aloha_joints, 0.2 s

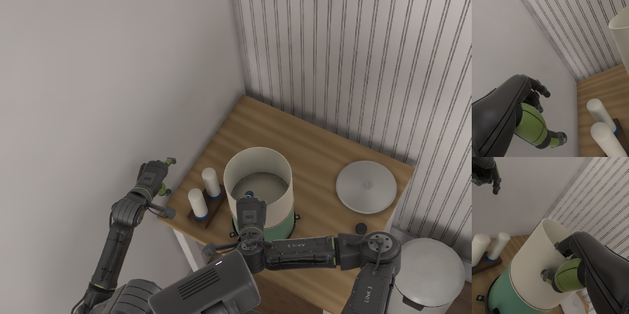R joints 75 4 -99 113 10 -87 94, 417 146 289, 38 19 -91, 84 33 42, 1, tips 17 39 124, 22 60 125, 6 52 123, -12 52 122, -27 54 109. L joints -11 35 21 124 34 -54 13, 458 393 273, 45 -2 -89, -89 -10 -45, 47, tips 15 -6 125, 15 -91 125, 6 -44 74, -10 -40 66, -21 -39 60. Torso joints 472. Base. Camera -187 -221 1771, 44 26 -86, 36 -93 -10
[-0.199, 0.618, 0.375, 2.162, 0.596, -0.947, 0.221, 0.48, 0.015, -0.006, 0.125, 0.015, -0.091, 0.125, 0.006, -0.044, 0.074, -0.010, -0.040, 0.066, -0.021, -0.039, 0.060, 1.305, 0.062, -1.731, 1.971, 0.170, -1.513, 1.638, 0.01, 0.017, 0.039, 0.124, 0.022, 0.060, 0.125, 0.006, 0.052, 0.123, -0.012, 0.052, 0.122, -0.027, 0.054, 0.109, 0.472, 0.000, 0.000, 0.000]

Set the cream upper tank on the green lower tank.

[-0.128, 0.575, 0.336, 2.145, 0.545, -1.069, 0.332, 0.39, 0.015, -0.011, 0.125, 0.015, -0.082, 0.125, 0.006, -0.044, 0.074, -0.010, -0.040, 0.066, -0.021, -0.039, 0.060, 1.297, 0.058, -1.741, 1.968, 0.157, -1.520, 1.645, 0.30, 0.015, 0.021, 0.124, 0.022, 0.074, 0.125, 0.005, 0.066, 0.124, -0.012, 0.071, 0.122, -0.028, 0.071, 0.109, 0.472, 0.000, 0.000, 0.000]
